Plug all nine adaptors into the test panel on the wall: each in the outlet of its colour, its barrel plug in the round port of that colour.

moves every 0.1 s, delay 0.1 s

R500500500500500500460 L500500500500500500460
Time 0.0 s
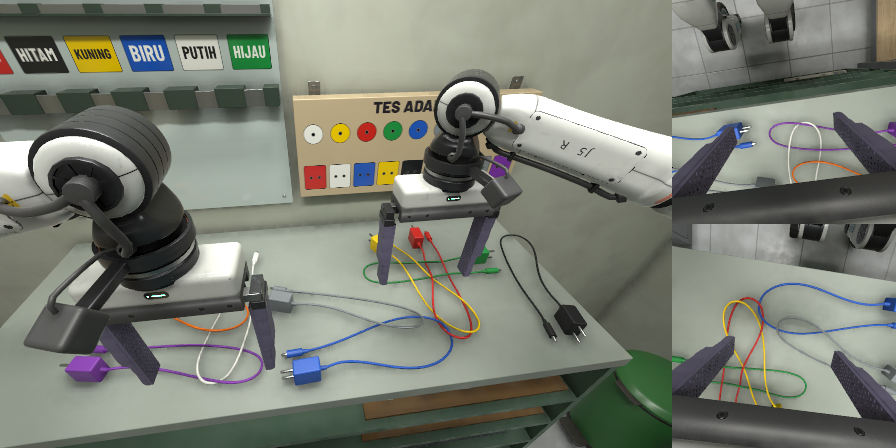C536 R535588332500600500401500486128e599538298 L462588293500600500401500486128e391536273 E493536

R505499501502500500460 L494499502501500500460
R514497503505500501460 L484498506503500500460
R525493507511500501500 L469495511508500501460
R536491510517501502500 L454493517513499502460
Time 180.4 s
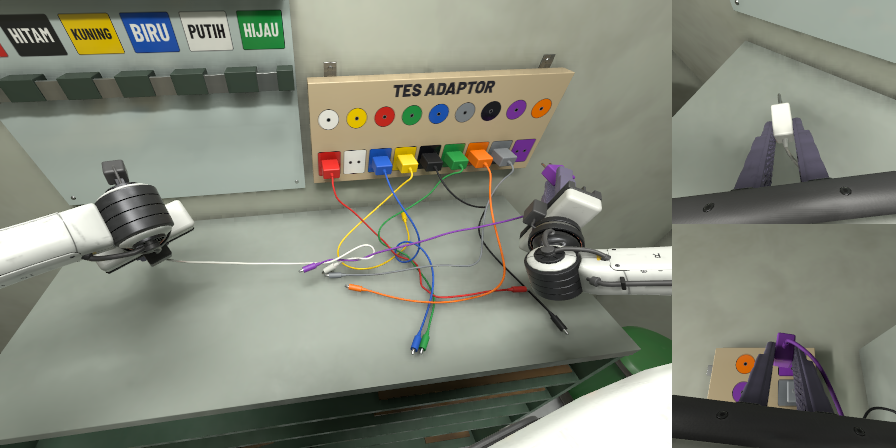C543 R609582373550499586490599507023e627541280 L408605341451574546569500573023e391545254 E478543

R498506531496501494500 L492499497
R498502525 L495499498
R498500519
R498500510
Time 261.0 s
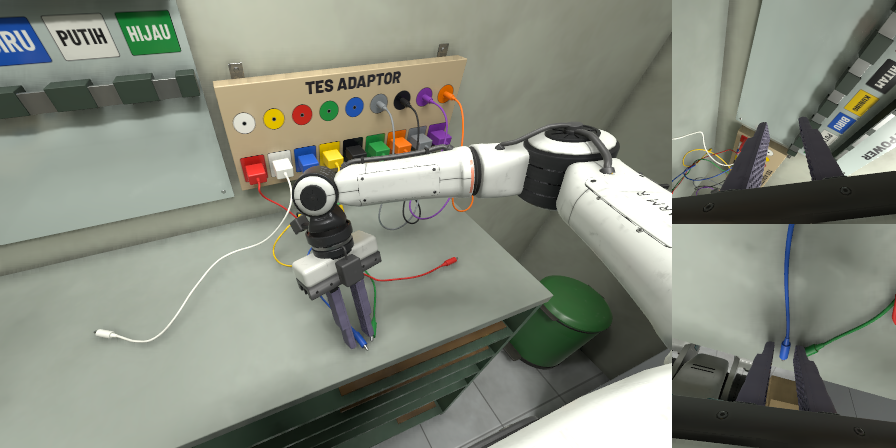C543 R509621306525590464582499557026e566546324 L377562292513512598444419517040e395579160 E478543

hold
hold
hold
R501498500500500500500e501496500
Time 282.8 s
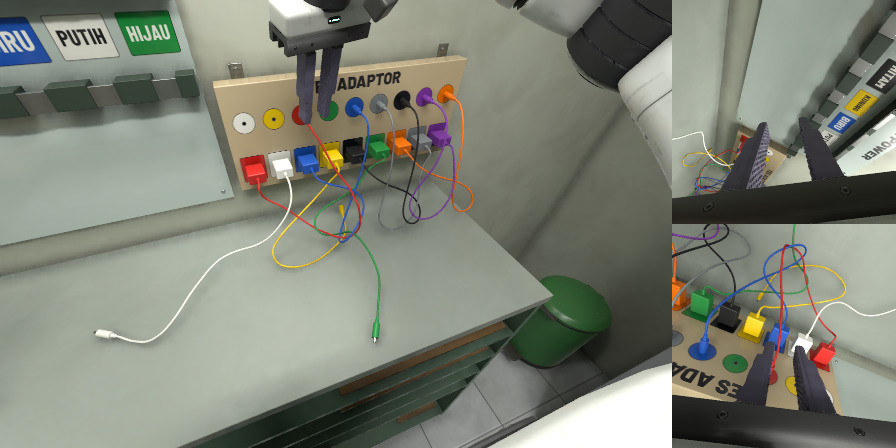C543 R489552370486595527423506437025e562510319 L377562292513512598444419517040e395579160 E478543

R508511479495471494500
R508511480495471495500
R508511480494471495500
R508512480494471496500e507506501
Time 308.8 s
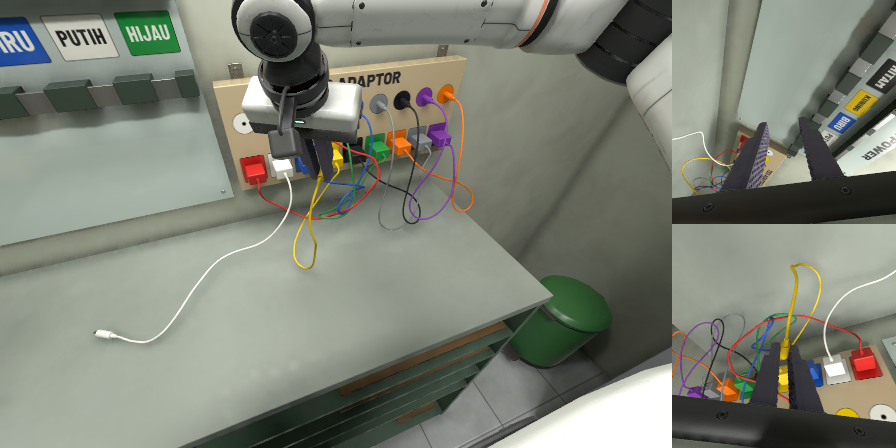C543 R491564351506588547401499515011e562508319 L377563292513512598444419517040e395579160 E478543

R466463522503475501500
R469483536505476501500
R475503545506477501500
R482513545506482500500
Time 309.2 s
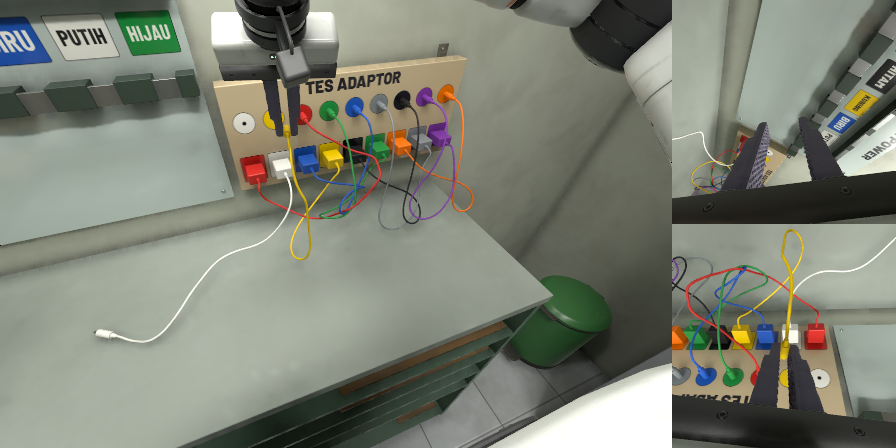C543 R477552362488586550402498479011e559505318 L377562292513512598444419517040e395579160 E478543

R486514539505488500500e495513505
R490512529503494500500e493508503
R493509519
R497506509
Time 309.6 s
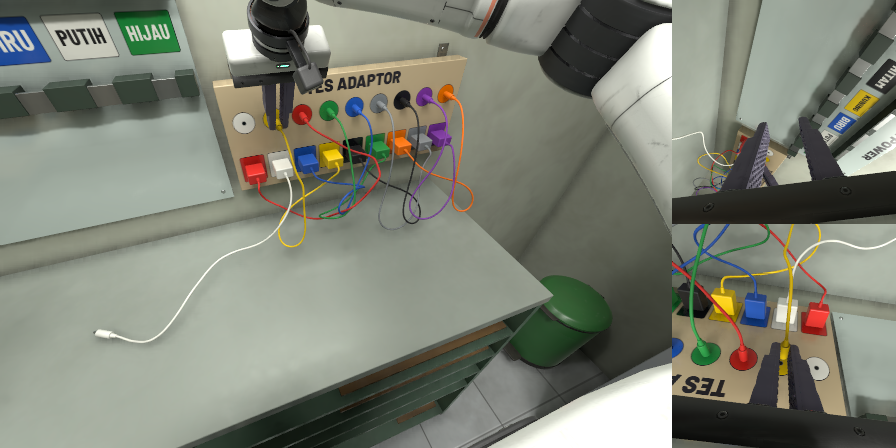C543 R471557377480583552407500464011e556511320 L377562292513512598444419517040e395579160 E478543

R500503503
hold
hold
R499500503
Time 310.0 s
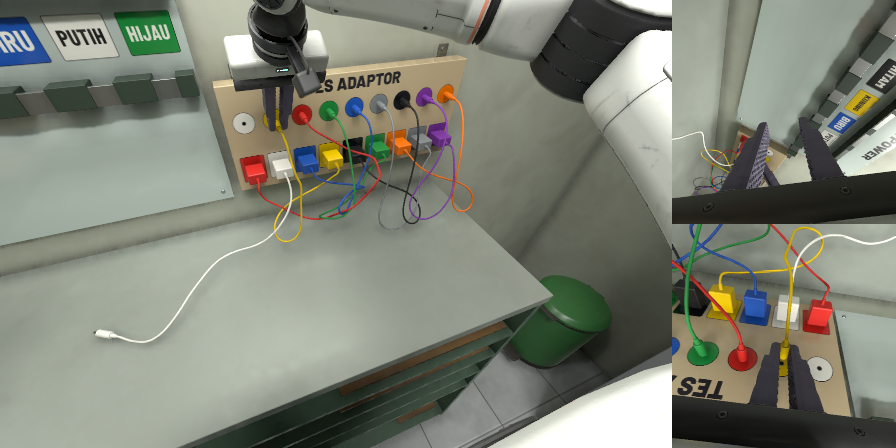C543 R471558379480583552407500464011e555512320 L377563292513512598444419517040e394579160 E478543

R498501506
R497501506
R498500506
R498499506
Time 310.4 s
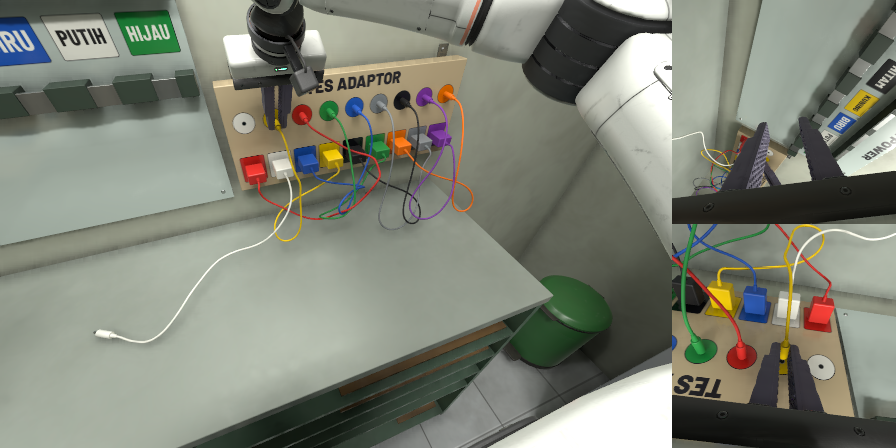C543 R470558381480583552407500464011e554513320 L377563292513512598444419517040e395579160 E478543

R498500505
R498500503
R499500503
hold
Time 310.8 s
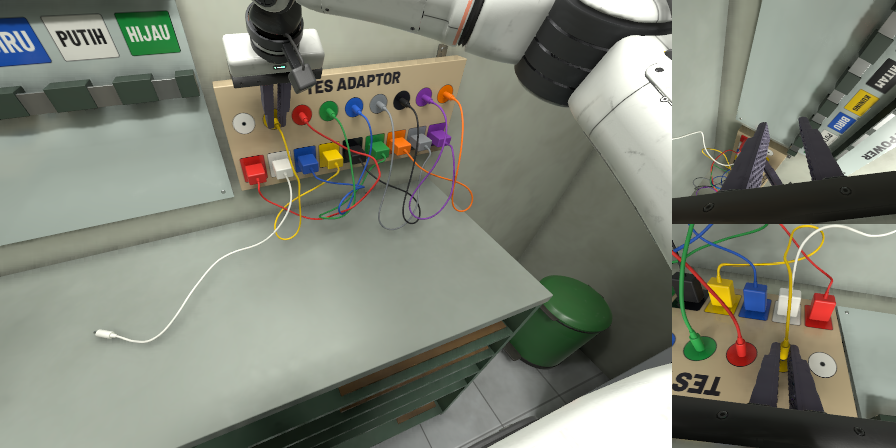C543 R469558382480583551407500464011e552513321 L377562292513512598444419517040e394579160 E478543

hold
R499500503
R498500506
R497500508
R497500509
R497500511502501501500
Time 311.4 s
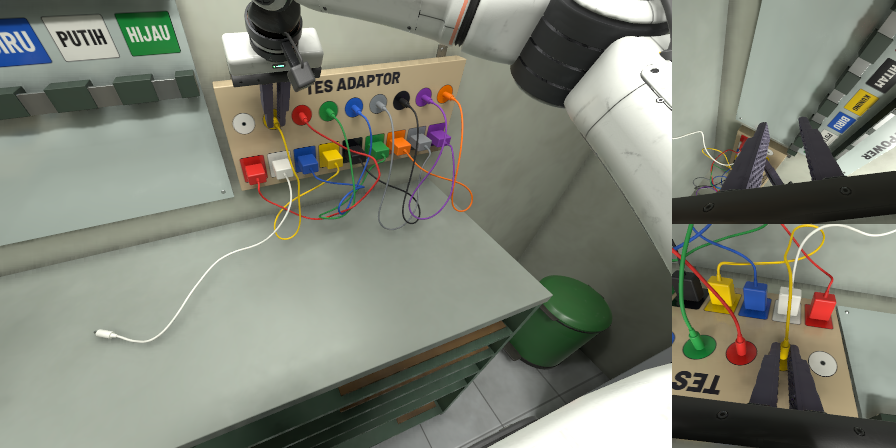C543 R469558383480584551407500464011e551514321 L377562292513512598444419517040e394579160 E478543

R496501512
R496501513
R496500513
R495500515
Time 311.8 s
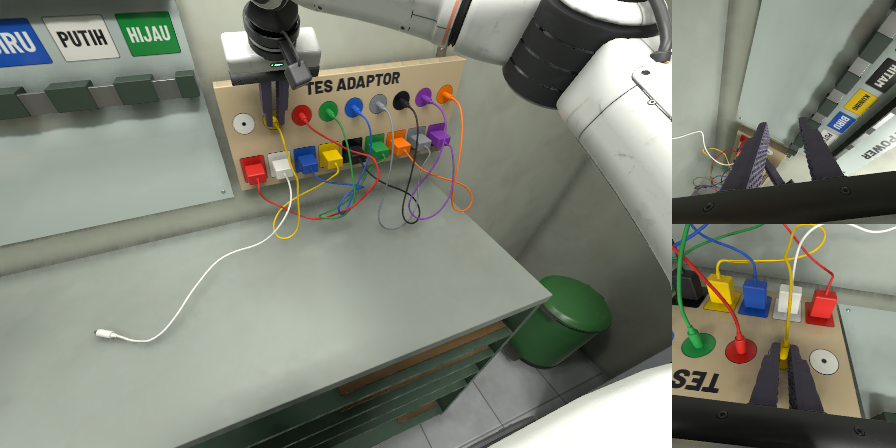C543 R468558384481584551406500465011e549514321 L377562292513512599444419517040e394579160 E478543

R499503503500500500500
hold
hold
hold
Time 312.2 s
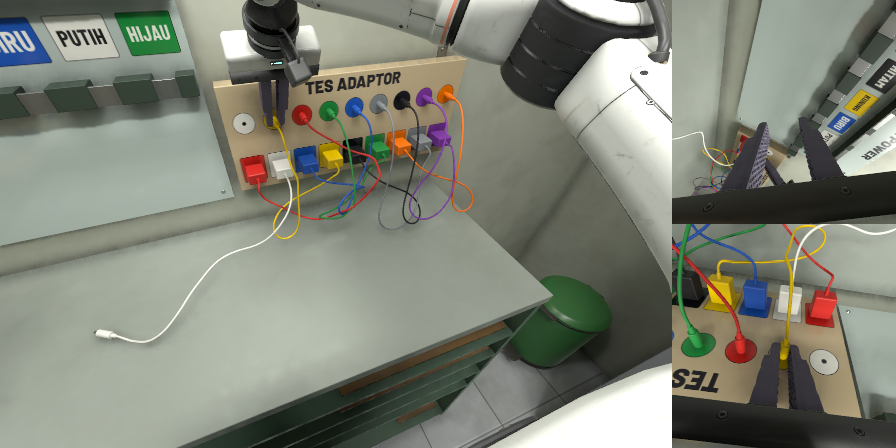C543 R469558384481585550407500465011e549514320 L377562292513512598444419517040e394579160 E478543

R498502503
R498502503500500500515
R499502501
R500502498
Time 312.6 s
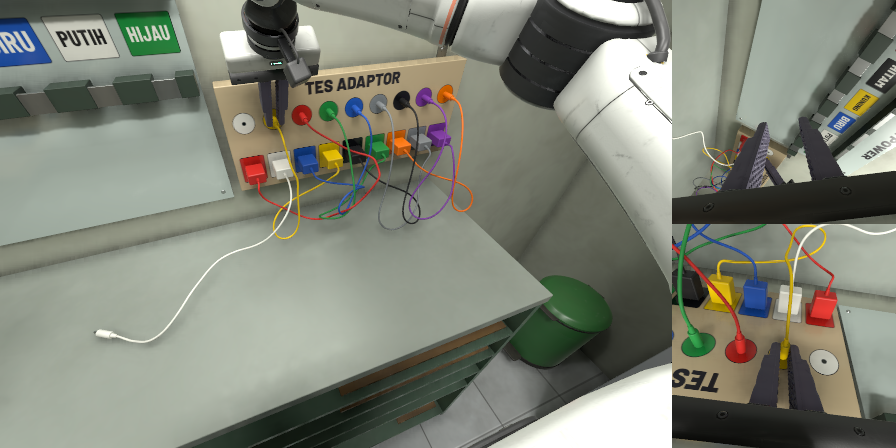C543 R468558384482585550407501465011e548514321 L377562292513512598444419517040e394579160 E478543

hold
hold
hold
hold
R502494494 L506507505498502500486
